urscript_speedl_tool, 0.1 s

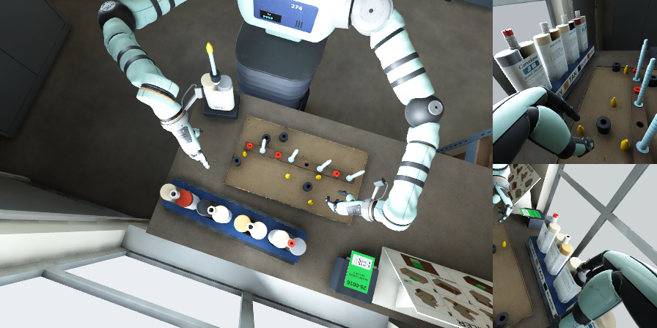R -117 750 201, 25 97 6, 22 0 -98, 61, tips 13 -11 103, 13 89 104, 5 37 63. L 279 927 93, -15 84 52, 90 -9 42, 18, tips 13 -18 104, 13 -60 106, 5 -36 62. Base. Camera 1061, 0 98 21, 100 0 0

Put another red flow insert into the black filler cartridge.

speedl(in_tool([0.000, 0.000, 0.000, 0.00, 0.00, 0.00]), a=5) # right
rq_move(63) # right
set_thumb([0.000, 0.000, 0.000]) # right
set_index([0.000, 0.000, 0.000]) # right
set_middle([0.000, 0.000, 0.000]) # right
speedl(in_tool([-0.026, 0.124, 0.168, -0.31, 0.34, 0.75]), a=5) # left
rq_move(198) # left
set_thumb([0.000, 0.000, 0.000]) # left
set_index([0.000, 0.000, 0.000]) # left
set_middle([0.000, 0.000, 0.000]) # left
set_base([0.000, 0.000, 0.00])
